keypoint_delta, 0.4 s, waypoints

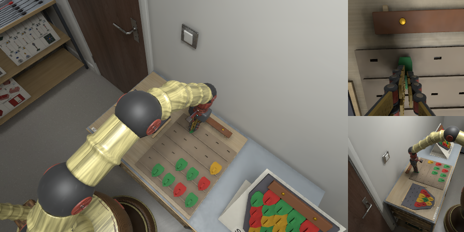R 125 983 444, -8 99 -10, 77 0 -64, 3. Base. Camera 1042, 2 89 46, 100 -2 0

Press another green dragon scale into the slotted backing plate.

R440464524502499497495499503 B500500500
